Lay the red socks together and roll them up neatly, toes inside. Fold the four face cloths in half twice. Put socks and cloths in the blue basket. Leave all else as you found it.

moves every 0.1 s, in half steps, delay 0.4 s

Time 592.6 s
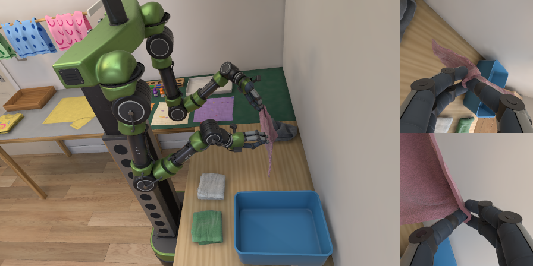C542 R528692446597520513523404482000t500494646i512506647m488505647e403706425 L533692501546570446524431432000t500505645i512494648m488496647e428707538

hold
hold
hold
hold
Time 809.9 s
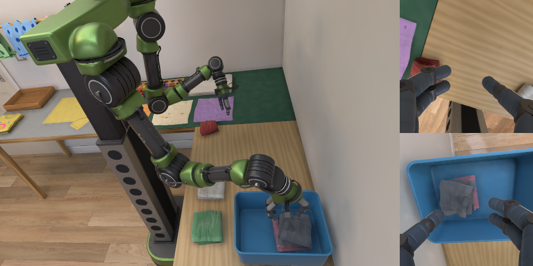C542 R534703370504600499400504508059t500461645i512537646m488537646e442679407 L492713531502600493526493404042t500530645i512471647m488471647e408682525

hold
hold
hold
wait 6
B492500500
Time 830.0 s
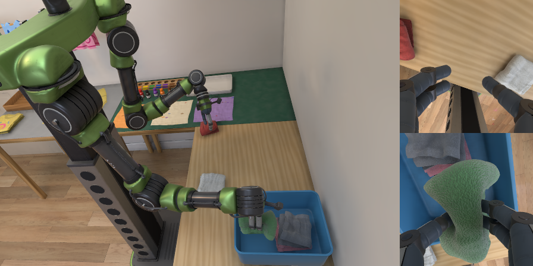C542 R511719375503600499476500403020t500481644i512519646m488519646e424678384 L470713505502600493527493404042t500530645i512471647m488471647e385682498

R500586500499486502500
R499574502499486502500
R498556503
R498542503500494500500
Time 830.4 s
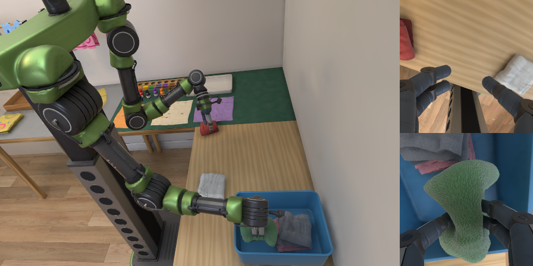C542 R512733374501600500485500401020t500482644i512519646m488519646e426677384 L470713505502600493527493404042t500530645i512471647m488471647e385682498

R498530506
R499524509
R500518514
R500514517
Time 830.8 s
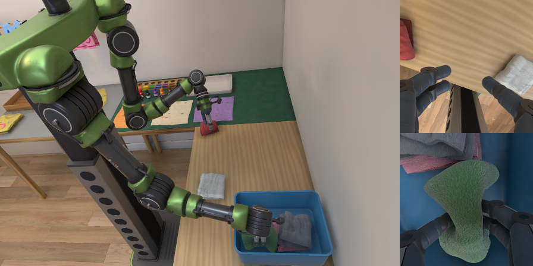C542 R512746374500600500492500400020t500482644i512519646m488519646e429676383 L470713505502600493527493404042t500530645i512471647m488471647e385682498

R500512522
R500512524
R499510526
R501508527
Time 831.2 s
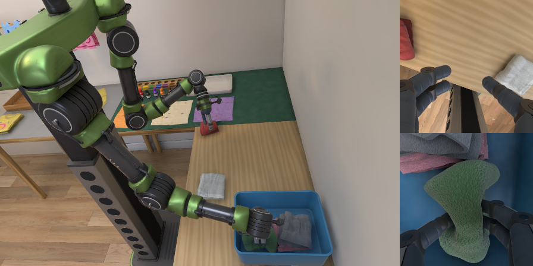C542 R512750376500600500492500400020t500482644i512519646m488519646e430676383 L470713505502600493527493404042t500530645i512471647m488471647e385682498

R499508526
R500508524
R500508524
R500508524
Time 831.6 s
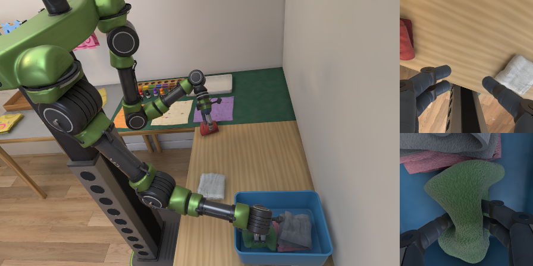C542 R512753380500600500492500400020t500482644i512519646m488519646e430676384 L470713505502600493527493404042t500530645i512471647m488471647e385682498

R500508524
R501508523
hold
R499502509
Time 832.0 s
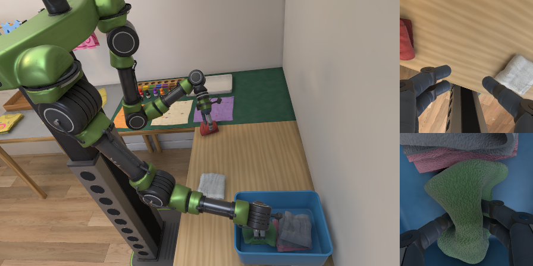C542 R513754384500600500492500400020t500482644i512519646m488519646e430676386 L470713505502600493527493404042t500530645i512471647m488471647e385682498

hold
hold
hold
hold
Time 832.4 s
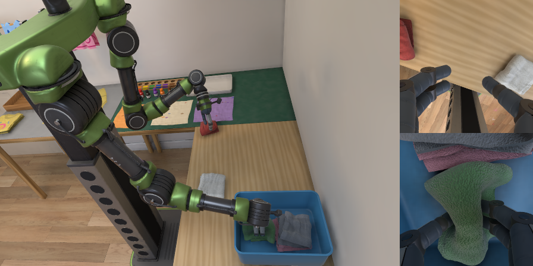C542 R513756388500600500492500400020t500482644i512519646m488519646e430676387 L470713505502600493527493404042t500530645i512471647m488471647e385682498

R497502500
R499506502
R499508502
R500506500
Rt500505499i500496498m500496499
Rt500498501i500501500m500502501
Rt500494501i500505500m500505501
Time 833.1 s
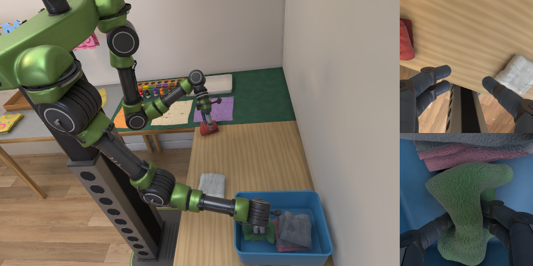C542 R513756388500600500492500400020t500482644i512519646m488518646e430676387 L470713505502600493527493404042t500530645i512471647m488471647e385682498

Rt500493501m500505501
Ri500503500m500504500
Rt500493500i500505500m500506500
Rt500494500i500505500m500506500
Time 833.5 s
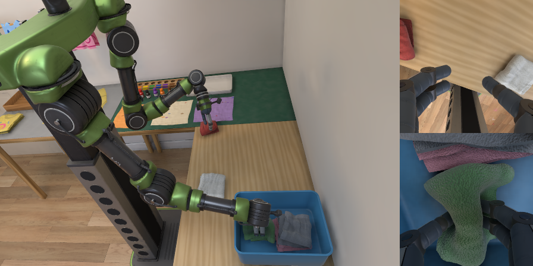C542 R513757388500600500492500400021t500481644i512520646m488519646e431676387 L470713505502600493527493404042t500530645i512471647m488471647e385682498

Rt500493500i500507500m500507500
Rt500494500i500506500
Rt500493500i500508500m500504500
Rt500496500i500503500m500502500
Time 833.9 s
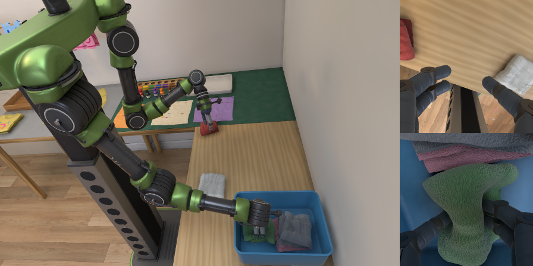C542 R513757388500600500493500400034t500473645i512525646m488525646e431676387 L470713505502600493527493404042t500530645i512471647m488471647e385682499

Rt500497500i500503500m500504500
R498498499t500499500m500503500
Rt500497500i500504500m500505500
R497498498m500504500
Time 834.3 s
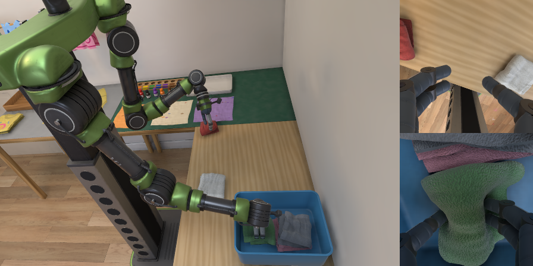C542 R513757388500600500493500400049t500465645i512532646m488532647e431676387 L470713505502600493527493404042t500530645i512471647m488471647e385682498

hold
R498500499
Rt500497500i500504500m500504500
hold
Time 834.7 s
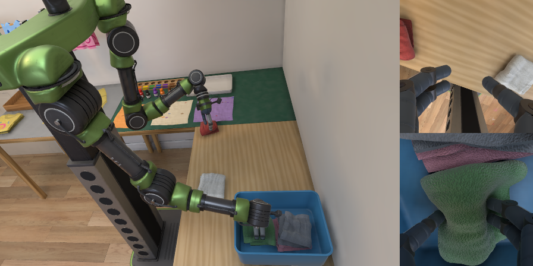C542 R513757388500600500493500400055t500463645i512535646m488535646e431676387 L470713505502600493527493404042t500530645i512471647m488471647e385682498

R498498499
hold
Rt500497500i500503500m500503500
Rm500503500
